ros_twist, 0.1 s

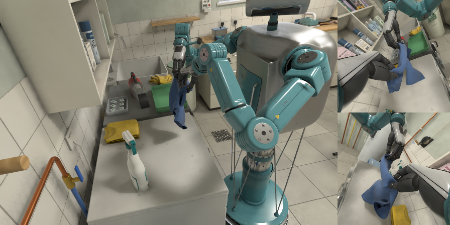R 415 -107 1178, 7 14 -99, 48 86 16, 0, tips 17 55 122, 22 71 125, 4 65 126. L 413 56 1178, 8 -15 -99, -50 85 -17, 0, tips 13 -49 123, 19 -63 126, 4 -65 125. Base. Camera 578 795 1555, -8 -84 -53, -98 16 -10

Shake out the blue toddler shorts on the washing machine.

right_twist: {linear: {x: 0.000, y: 0.000, z: 0.000}, angular: {x: 0.00, y: 0.00, z: 0.00}}
right_gripper: {position: 0.000}
right_thumb: {thumb_x: 0.000, thumb_y: 0.000, thumb_z: 0.000}
right_index: {index_x: 0.000, index_y: 0.000, index_z: 0.000}
right_middle: {middle_x: 0.000, middle_y: 0.000, middle_z: 0.000}
left_twist: {linear: {x: 0.000, y: 0.000, z: 0.000}, angular: {x: 0.00, y: 0.00, z: 0.00}}
left_gripper: {position: 0.000}
left_thumb: {thumb_x: 0.000, thumb_y: 0.000, thumb_z: 0.000}
left_index: {index_x: 0.000, index_y: 0.000, index_z: 0.000}
left_middle: {middle_x: 0.000, middle_y: 0.000, middle_z: 0.000}
cmd_vel: {linear: {x: 0.000, y: 0.000}, angular: {z: 0.00}}
